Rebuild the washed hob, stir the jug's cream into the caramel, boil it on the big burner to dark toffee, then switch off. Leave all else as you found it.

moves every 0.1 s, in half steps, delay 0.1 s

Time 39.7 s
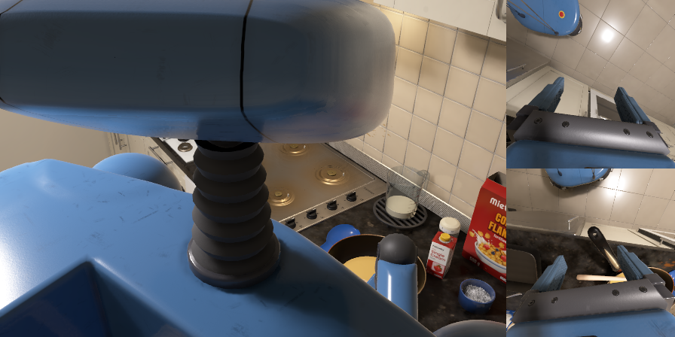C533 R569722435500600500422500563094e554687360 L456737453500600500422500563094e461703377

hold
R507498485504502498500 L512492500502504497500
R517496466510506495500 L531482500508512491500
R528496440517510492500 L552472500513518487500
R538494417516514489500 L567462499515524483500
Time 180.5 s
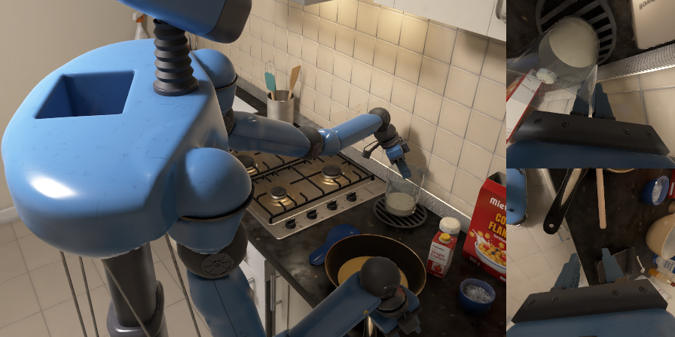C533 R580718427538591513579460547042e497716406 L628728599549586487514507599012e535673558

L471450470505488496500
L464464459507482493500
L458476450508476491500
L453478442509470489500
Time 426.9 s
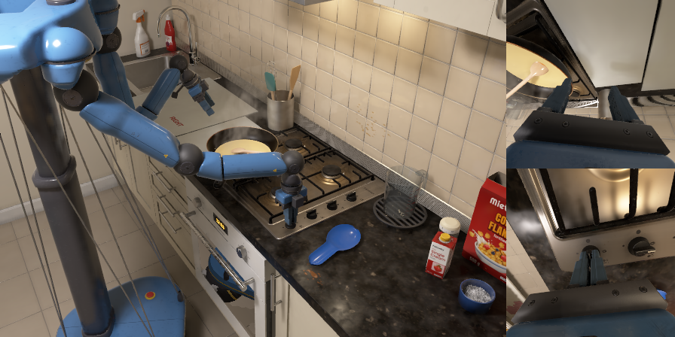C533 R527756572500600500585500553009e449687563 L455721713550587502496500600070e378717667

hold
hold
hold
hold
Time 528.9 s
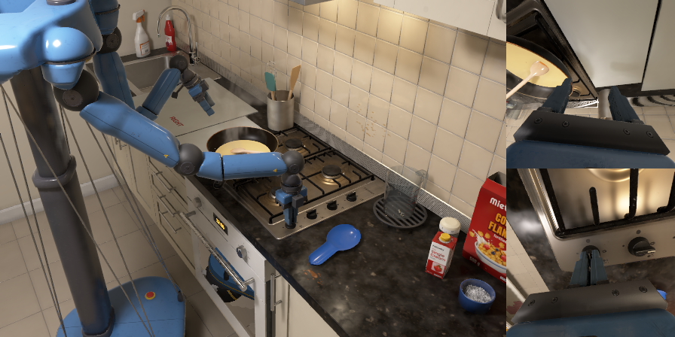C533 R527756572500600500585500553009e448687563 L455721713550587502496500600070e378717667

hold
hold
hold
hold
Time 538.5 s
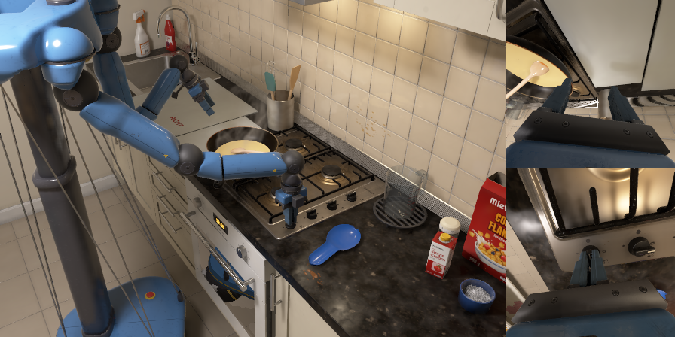C533 R527756572500600500585500553009e448687563 L455721713550587502496500600070e378717667

hold
hold
hold
hold
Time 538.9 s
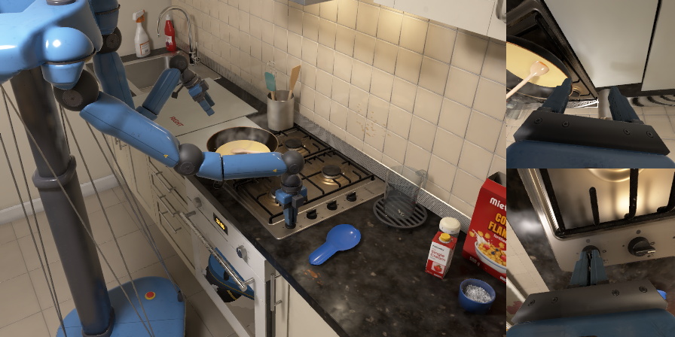C533 R527756572500600500585500553009e448687563 L455721713550587502496500600070e378717667

hold
hold
hold
hold
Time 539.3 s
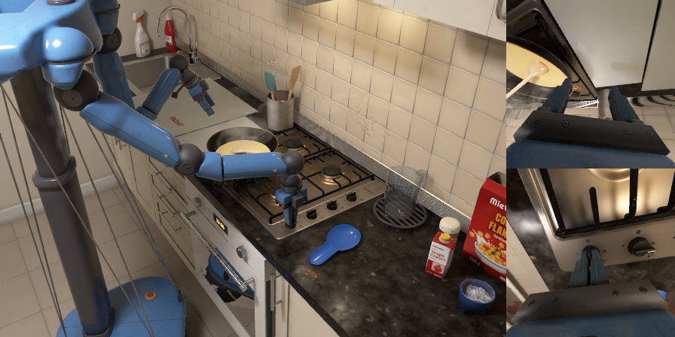C533 R527756572500600500585500553009e448687563 L455721713550587502496500600070e378717667

hold
hold
hold
hold
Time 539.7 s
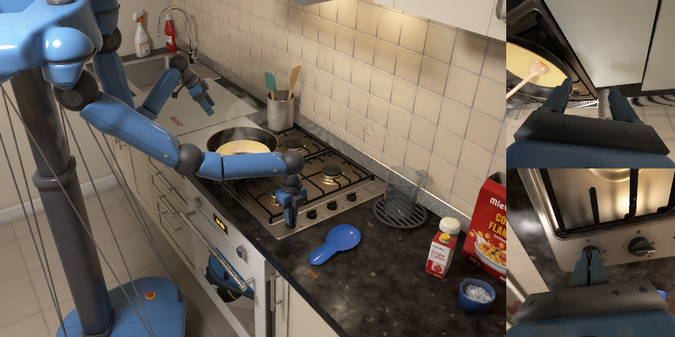C533 R527756572500600500585500553009e448687563 L455721713550587502496500600070e378717667

hold
hold
hold
hold
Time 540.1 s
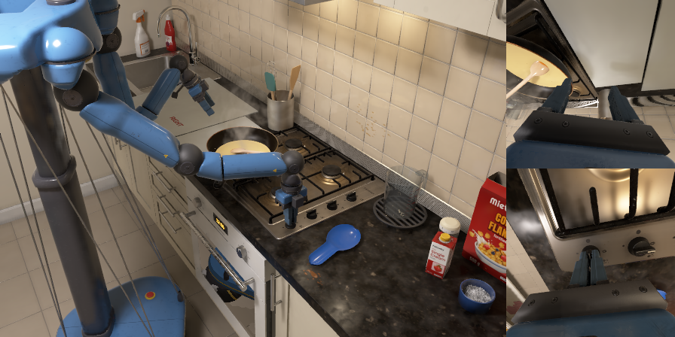C533 R527756572500600500585500553009e448687563 L455721713550587502496500600070e378717667

hold
hold
hold
hold
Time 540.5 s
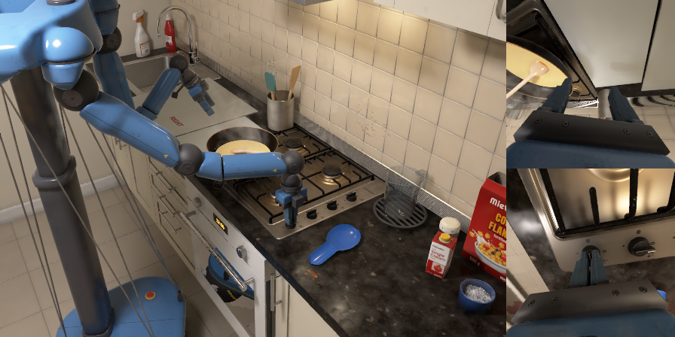C533 R527756572500600500585500553009e448687563 L455721713550587502496500600070e378717667

hold
hold
hold
hold
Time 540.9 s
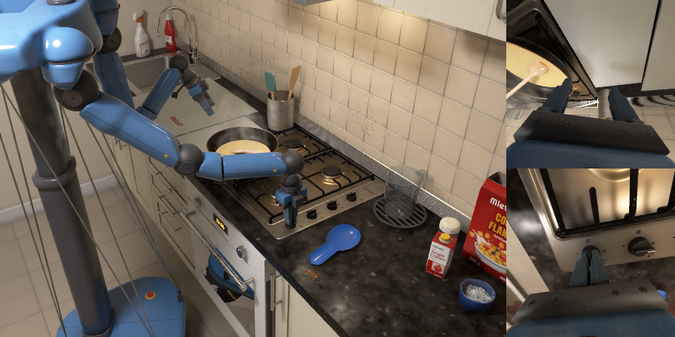C533 R527756572500600500585500553009e448687563 L455721713550587502496500600070e378717667

hold
hold
hold
hold
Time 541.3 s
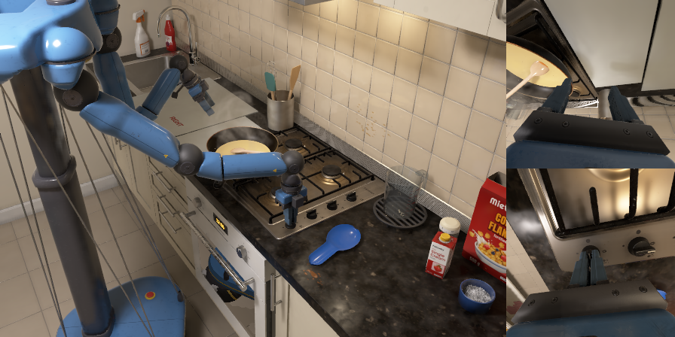C533 R527756572500600500585500553009e448687563 L455721713550587502496500600070e378717667

hold
hold
hold
hold
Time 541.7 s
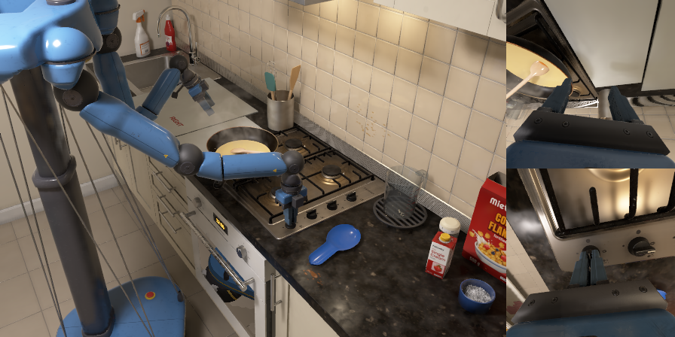C533 R527756572500600500585500553009e448687563 L455721713550587502496500600070e378717667

hold
hold
hold
hold
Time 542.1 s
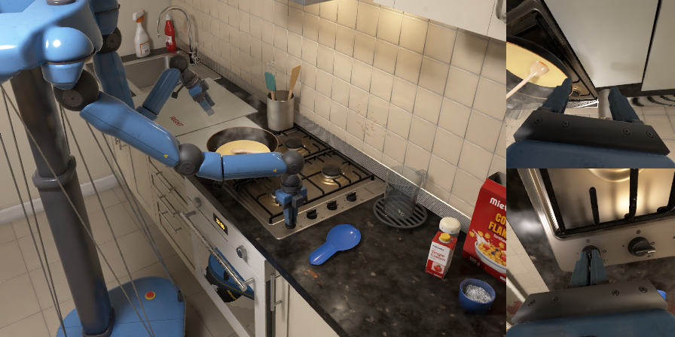C533 R527756572500600500585500553009e448687563 L455721713550587502496500600070e378717667

hold
hold
hold
hold
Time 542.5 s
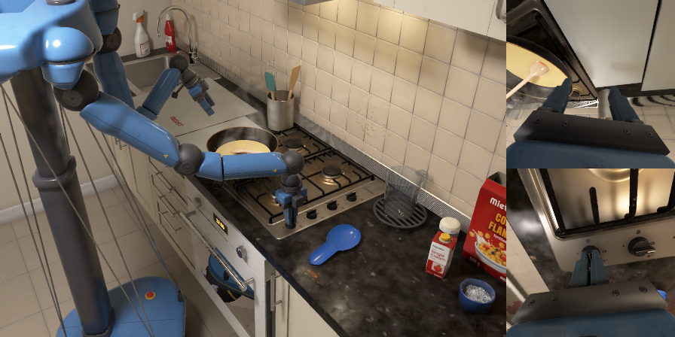C533 R527756572500600500585500553009e448687563 L455721713550587502496500600070e378717667

hold
hold
hold
hold
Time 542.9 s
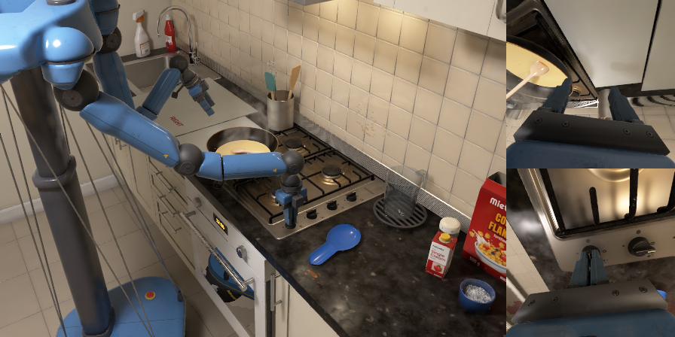C533 R527756572500600500585500553009e448687563 L455721713550587502496500600070e378717667

hold
hold
hold
hold
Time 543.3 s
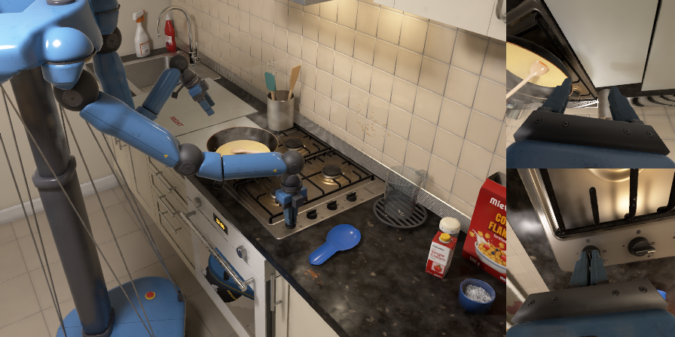C533 R527756572500600500585500553009e448687563 L455721713550587502496500600070e378717667

hold
hold
hold
hold
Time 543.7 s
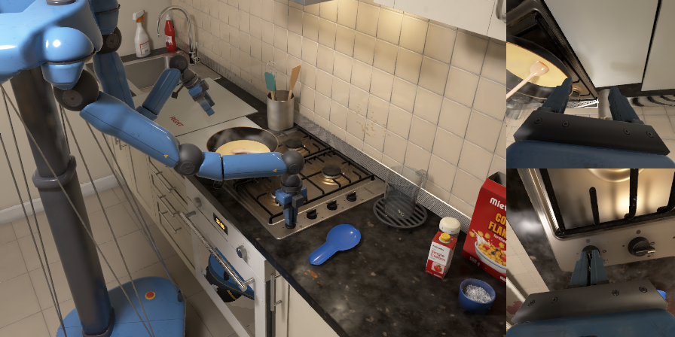C533 R527756572500600500585500553009e448687563 L455721713550587502496500600070e378717667

hold
hold
hold
hold
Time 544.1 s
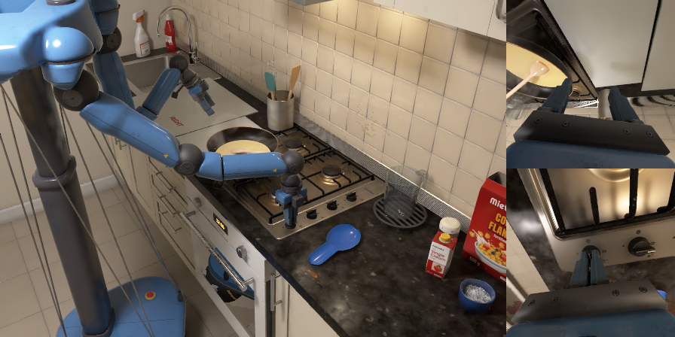C533 R527756572500600500585500553009e448687563 L455721713550587502496500600070e378717667

hold
hold
hold
hold
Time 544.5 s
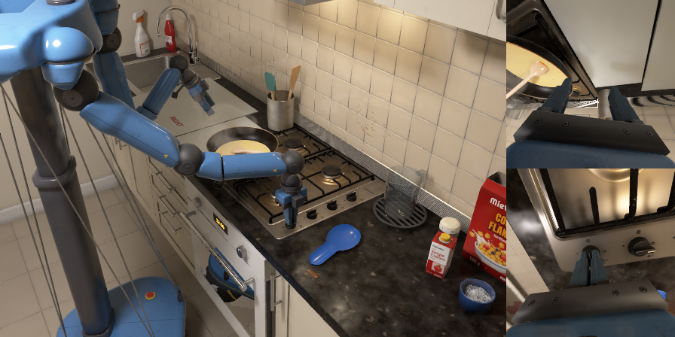C533 R527756572500600500585500553009e448687563 L455721713550587502496500600070e378717667

hold
hold
hold
hold
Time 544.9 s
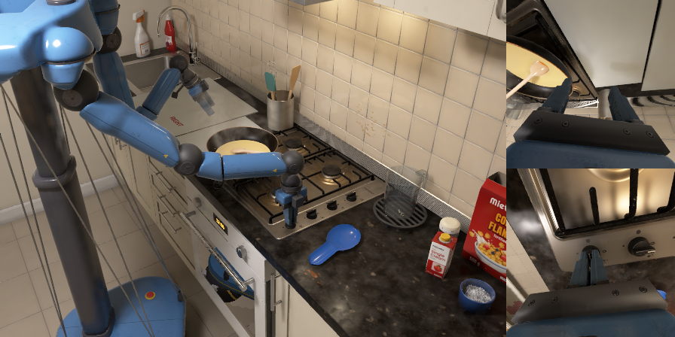C533 R527756572500600500585500553009e448687563 L455721713550587502496500600070e378717667

hold
hold
hold
hold
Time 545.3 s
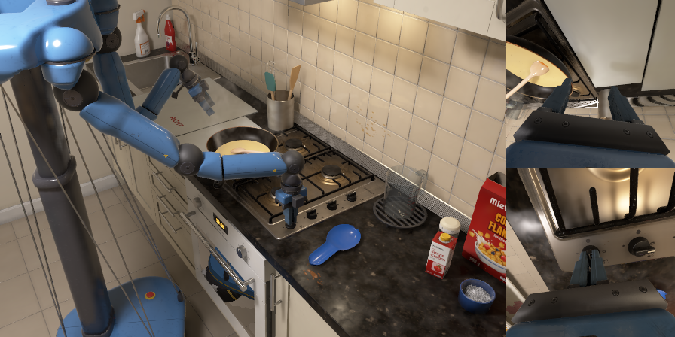C533 R527756572500600500585500553009e448687563 L455721713550587502496500600070e378717667

hold
hold
hold
hold
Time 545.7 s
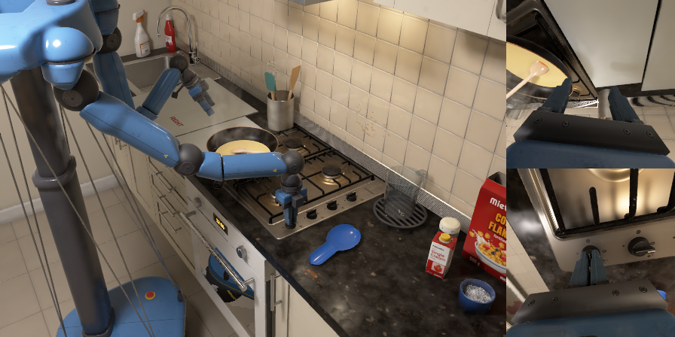C533 R527756572500600500585500553009e448687563 L455721713550587502496500600070e378717667

hold
hold
hold
hold
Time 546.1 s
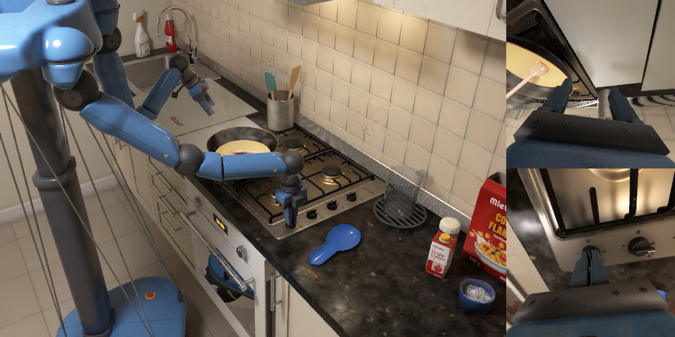C533 R527756572500600500585500553009e448687563 L455721713550587502496500600070e378717667

hold
hold
hold
hold
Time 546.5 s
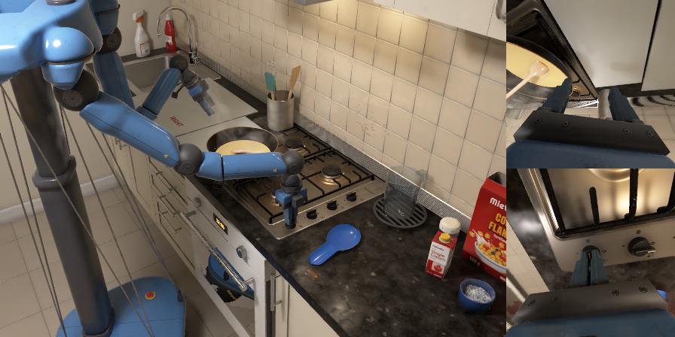C533 R527756572500600500585500553009e448687563 L455721713550587502496500600070e378717667

hold
hold
hold
hold
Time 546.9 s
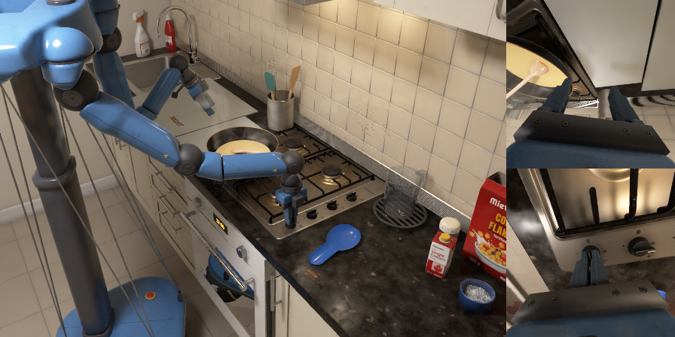C533 R527756572500600500585500553009e448687563 L455721713550587502496500600070e378717667

hold
hold
hold
hold
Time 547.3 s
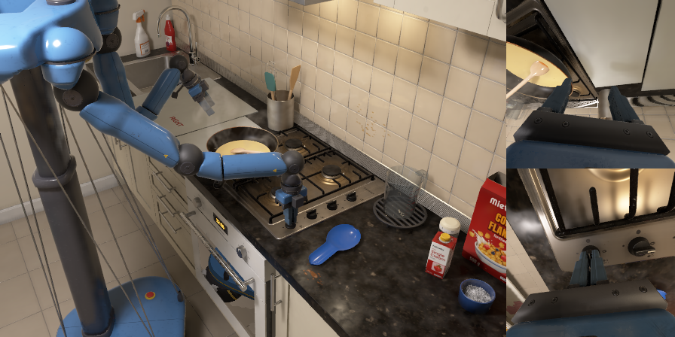C533 R527756572500600500585500553009e448687563 L455721713550587502496500600070e378717667

hold
hold
hold
hold
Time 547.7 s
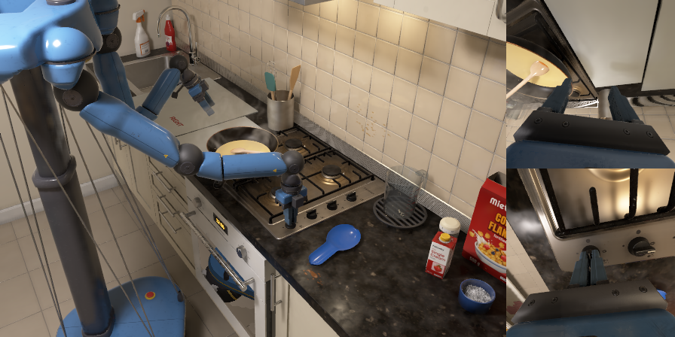C533 R527756572500600500585500553009e448687563 L455721713550587502496500600070e378717667

hold
hold
hold
hold
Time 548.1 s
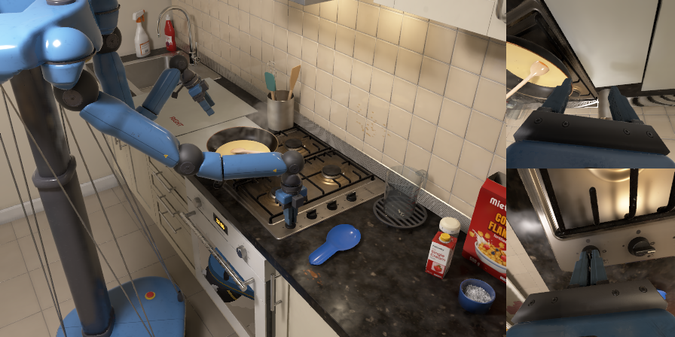C533 R527756572500600500585500553009e448687563 L455721713550587502496500600070e378717667

hold
hold
hold
hold
